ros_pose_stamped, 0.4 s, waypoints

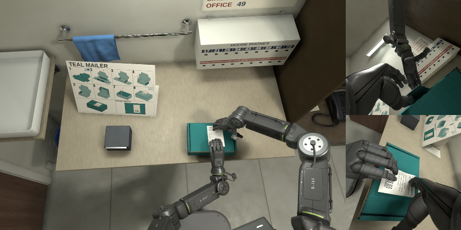R 539 -138 901, -23 -38 -90, 48 76 -44, 81, tips 12 -31 89, 18 110 89, 4 109 92, -11 112 87, -26 105 69. L 498 -81 902, 93 -1 -36, -36 0 -93, 27, tips 13 -16 104, 18 -56 105, 3 -56 105, -10 -56 102, -24 -58 91. Base. Camera 170 144 2052, 39 -2 -92, -6 -100 -1
right_pose: {position: {x: 0.5394, y: -0.1376, z: 0.9014}, orientation: {x: -0.268, y: -0.937, z: 0.218, w: 0.060}}
right_gripper: {position: 0.0806}
right_thumb: {thumb_x: 0.0123, thumb_y: -0.0313, thumb_z: 0.0890}
right_index: {index_x: 0.0176, index_y: 0.1103, index_z: 0.0895}
right_middle: {middle_x: 0.0038, middle_y: 0.1091, middle_z: 0.0917}
right_ring: {ring_x: -0.0106, ring_y: 0.1115, ring_z: 0.0873}
right_little: {little_x: -0.0259, little_y: 0.1055, little_z: 0.0694}
left_pose: {position: {x: 0.4979, y: -0.0812, z: 0.9025}, orientation: {x: -0.582, y: 0.586, z: -0.401, w: 0.396}}
left_gripper: {position: 0.0271}
left_thumb: {thumb_x: 0.0126, thumb_y: -0.0164, thumb_z: 0.1038}
left_index: {index_x: 0.0182, index_y: -0.0561, index_z: 0.1052}
left_middle: {middle_x: 0.0033, middle_y: -0.0561, middle_z: 0.1052}
left_ring: {ring_x: -0.0105, ring_y: -0.0563, ring_z: 0.1019}
left_little: {little_x: -0.0237, little_y: -0.0575, little_z: 0.0913}
base: {forward: 0.0000, left: 0.0000, turn_left: 0.000}

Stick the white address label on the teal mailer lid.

right_pose: {position: {x: 0.5384, y: -0.1388, z: 0.8963}, orientation: {x: -0.265, y: -0.933, z: 0.233, w: 0.067}}
right_thumb: {thumb_x: 0.0128, thumb_y: -0.0322, thumb_z: 0.0882}
right_index: {index_x: 0.0175, index_y: 0.1105, index_z: 0.0895}
right_middle: {middle_x: 0.0029, middle_y: 0.1181, middle_z: 0.0877}
right_ring: {ring_x: -0.0104, ring_y: 0.1117, ring_z: 0.0870}
right_little: {little_x: -0.0260, little_y: 0.1052, little_z: 0.0698}
left_pose: {position: {x: 0.4887, y: -0.0809, z: 0.9018}, orientation: {x: -0.583, y: 0.586, z: -0.400, w: 0.396}}
left_thumb: {thumb_x: 0.0126, thumb_y: -0.0171, thumb_z: 0.1037}
left_index: {index_x: 0.0182, index_y: -0.0564, index_z: 0.1052}
left_middle: {middle_x: 0.0034, middle_y: -0.0564, middle_z: 0.1052}
left_little: {little_x: -0.0236, little_y: -0.0591, little_z: 0.0914}
